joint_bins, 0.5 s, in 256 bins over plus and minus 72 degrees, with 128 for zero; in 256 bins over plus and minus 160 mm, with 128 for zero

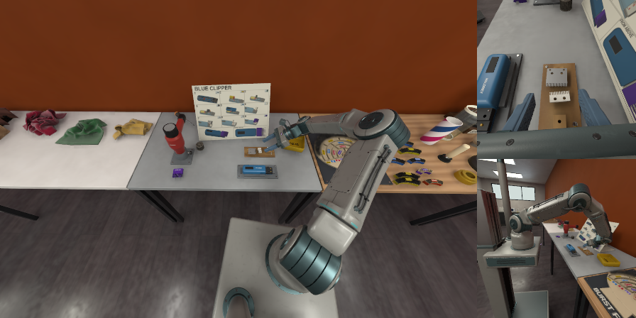R joints 33 63 40 89 16 54 61, 593 106 66, -16 77 -62, 98 20 0, 61. Torso joints 547. Base. Camera -4 162 730, 58 9 -81, 16 -99 0

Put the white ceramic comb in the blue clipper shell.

127 130 128 127 128 127 128 142 128 128 128 128
